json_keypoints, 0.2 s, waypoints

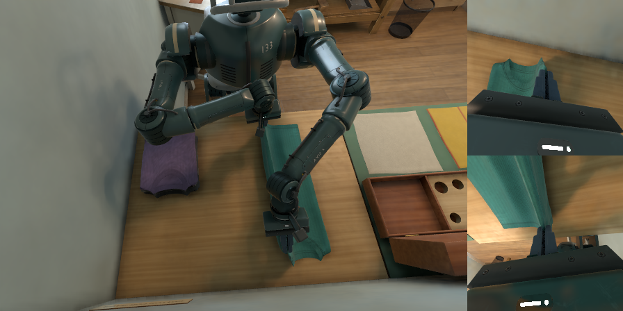R 267 41 881, -17 13 -98, -1 -99 -13, 3. L 686 40 885, 60 6 -79, -2 -100 -10, 3. Base. Camera 711 -88 1566, -43 1 -90, 11 99 -4
{"right": {"points": [287.8, 25.6, 998.6, 267.1, 52.9, 883.0, 266.8, 30.0, 879.9]}, "left": {"points": [613.7, 32.1, 980.2, 686.0, 28.2, 883.7, 686.4, 51.2, 885.9]}, "base": [0.0, 0.0, 0.000]}

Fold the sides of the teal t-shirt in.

{"right": {"points": [286.9, -3.6, 971.4, 266.2, 29.6, 857.5, 265.9, 10.0, 853.6]}, "left": {"points": [613.5, 9.7, 954.9, 686.0, 7.6, 858.7, 686.4, 27.5, 860.7]}, "base": [-0.6, 0.1, 0.000]}
